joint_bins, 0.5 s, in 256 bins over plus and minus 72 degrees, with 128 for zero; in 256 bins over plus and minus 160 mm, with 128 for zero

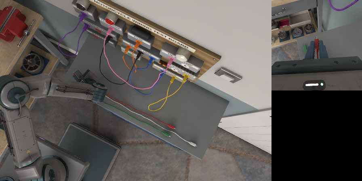R joints -37 53 -53 123 98 84 -154, 513 119 77, 18 71 -68, 97 -24 1, 11. Torso joints 615. Base. Camera 398 -256 1335, 14 7 -99, 45 -89 0

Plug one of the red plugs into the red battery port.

117 121 127 145 158 111 140 1 129 128 128 128
